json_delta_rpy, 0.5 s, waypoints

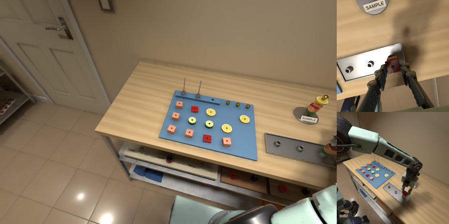R 455 -387 117, 0 0 -100, 2 -100 0, 35. Base. Camera -7 156 659, 60 18 -78, 28 -96 0

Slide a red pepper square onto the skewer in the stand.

{"arm": {"position": {"x": -0.7, "y": -0.2, "z": -15.1}, "grip": 0.24}, "base": {"forward": -0.1, "left": -0.1, "turn_left": 0.0}}
